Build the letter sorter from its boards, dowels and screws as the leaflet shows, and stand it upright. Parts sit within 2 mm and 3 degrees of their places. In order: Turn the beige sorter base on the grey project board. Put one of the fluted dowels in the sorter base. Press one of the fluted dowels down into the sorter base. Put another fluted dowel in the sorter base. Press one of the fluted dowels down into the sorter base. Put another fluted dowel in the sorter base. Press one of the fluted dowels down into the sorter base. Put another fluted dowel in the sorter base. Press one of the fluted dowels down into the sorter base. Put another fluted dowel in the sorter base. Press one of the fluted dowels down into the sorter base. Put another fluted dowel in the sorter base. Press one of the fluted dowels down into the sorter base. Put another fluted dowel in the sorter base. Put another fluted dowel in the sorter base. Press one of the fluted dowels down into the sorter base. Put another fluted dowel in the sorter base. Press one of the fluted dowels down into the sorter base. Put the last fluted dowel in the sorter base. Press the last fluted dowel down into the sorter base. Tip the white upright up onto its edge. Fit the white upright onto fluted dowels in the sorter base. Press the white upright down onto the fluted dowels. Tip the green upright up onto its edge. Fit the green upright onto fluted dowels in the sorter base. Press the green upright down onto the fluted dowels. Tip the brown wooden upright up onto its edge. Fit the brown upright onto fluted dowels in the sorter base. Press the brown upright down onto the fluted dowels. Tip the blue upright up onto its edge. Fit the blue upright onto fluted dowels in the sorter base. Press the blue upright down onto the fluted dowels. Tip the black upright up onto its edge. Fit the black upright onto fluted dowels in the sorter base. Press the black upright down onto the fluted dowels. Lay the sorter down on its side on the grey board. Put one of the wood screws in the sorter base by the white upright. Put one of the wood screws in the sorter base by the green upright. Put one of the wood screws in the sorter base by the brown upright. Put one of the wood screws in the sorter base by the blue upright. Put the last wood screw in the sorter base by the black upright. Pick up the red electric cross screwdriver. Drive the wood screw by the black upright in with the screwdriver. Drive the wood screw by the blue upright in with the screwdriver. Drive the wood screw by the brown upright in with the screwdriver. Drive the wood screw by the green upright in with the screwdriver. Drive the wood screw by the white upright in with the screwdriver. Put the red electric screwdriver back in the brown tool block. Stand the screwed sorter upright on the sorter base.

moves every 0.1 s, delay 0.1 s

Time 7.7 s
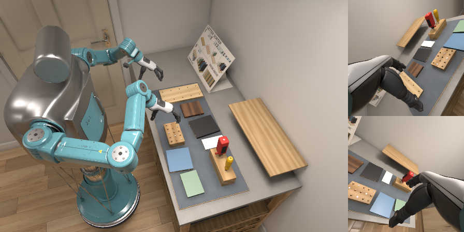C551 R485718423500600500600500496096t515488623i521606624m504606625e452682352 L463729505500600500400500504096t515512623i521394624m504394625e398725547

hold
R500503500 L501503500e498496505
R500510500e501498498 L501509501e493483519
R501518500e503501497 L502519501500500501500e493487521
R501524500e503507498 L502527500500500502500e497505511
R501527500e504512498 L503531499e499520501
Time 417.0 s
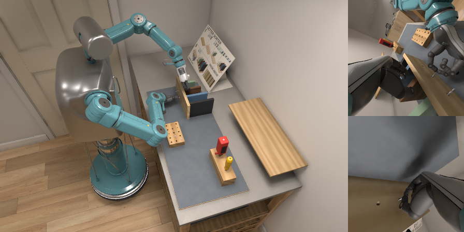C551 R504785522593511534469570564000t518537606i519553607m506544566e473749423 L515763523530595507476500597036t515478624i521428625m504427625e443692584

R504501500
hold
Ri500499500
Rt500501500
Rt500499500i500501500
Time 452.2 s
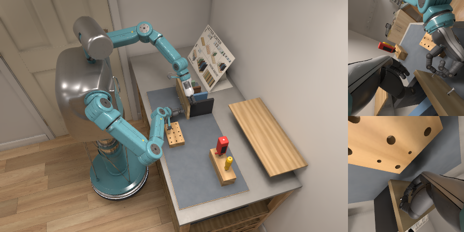C551 R513785493594511533469570565000t517537606i519553608m507544568e467746394 L522763494530595508476500597036t515478624i521428625m504427625e455692560

Rt500498500
Rt500497500i500502500
Rt500497500i500503500
Rt500494502i499508500m500500501
Rt500495501i499508500m500499503
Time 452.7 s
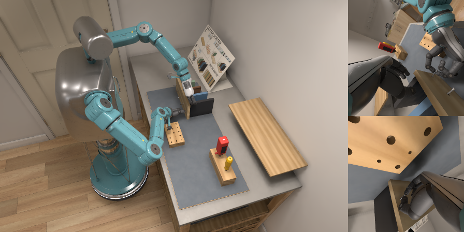C551 R513785493594511533469570565001t517534606i519556608m507544568e467746394 L522763494530595508476500597036t515478624i521428625m504427625e455692560

Rt500498500m500500505
hold
R499500500
R491500498m499500501
R483500496
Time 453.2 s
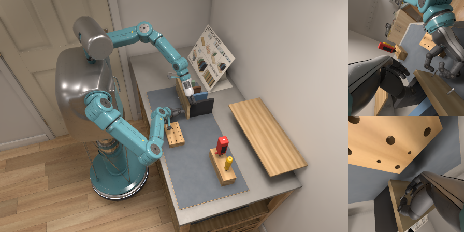C551 R512785493594511533469570565008t517531606i518563608m507544573e467746394 L522763494530595508476500597036t515478624i521428625m504427625e455692560

R486503498m500500501
R494506502
R499509505
R500509506
R502505505
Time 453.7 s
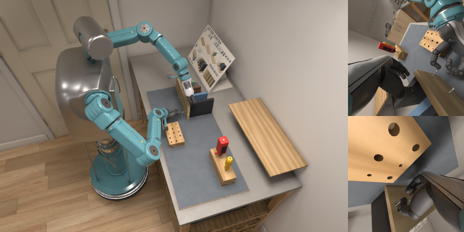C551 R507788493594511533469570565008t517531606i518563608m506544574e465749394 L522763494530595508476500597036t515478624i521428625m504427625e455692560

R503502502
R503500501
hold
R502499501
hold
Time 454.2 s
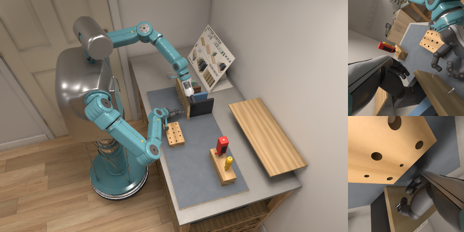C551 R508788494594511533469570565007t517531606i518563608m507544574e465749395 L522763494530595508476500597036t515478624i521428625m504427625e455692560

R502498500t501499501
R501498500
R501498500
hold
hold
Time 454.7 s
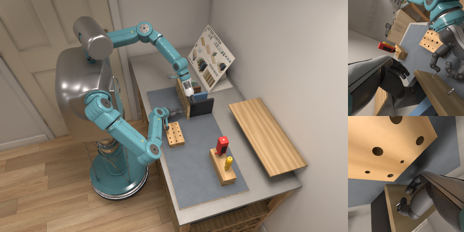C551 R509787495594511533469570565008t518530607i518563608m507544574e466749396 L522763494530595508476500597036t515478624i521428625m504427625e455692560

R501501499
hold
R500501500t499500500
R500500502
hold
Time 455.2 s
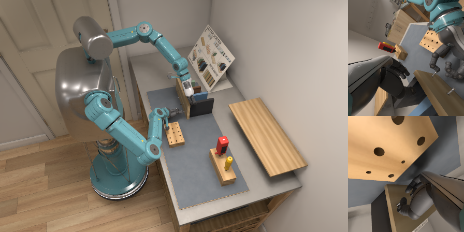C551 R509788494594511533469570565008t518530607i518563608m507544574e466749395 L522763494530595508476500597036t515478624i521428625m504427625e455692560

R501500501
hold
R501500499
hold
R498500499
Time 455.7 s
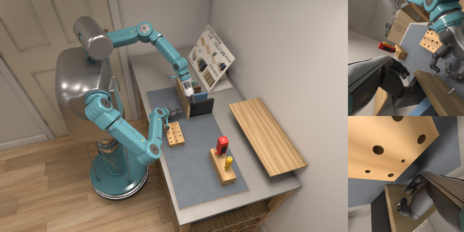C551 R510788495594511533469570565008t517530607i518563608m507544574e466749396 L522763494530595508476500597036t515478624i521428625m504427625e455692560

R496500499t501500500
R492500498
R490500498
R491500498
R494500498
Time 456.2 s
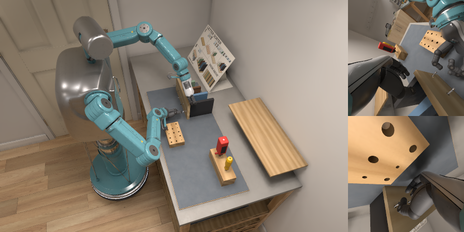C551 R506788494594511533469570565008t518530607i518563608m507544574e465749395 L522763494530595508476500597036t515478624i521428625m504427625e455692560

R496500499
hold
hold
hold
R500496500 L500496500
R500491500 L500491500
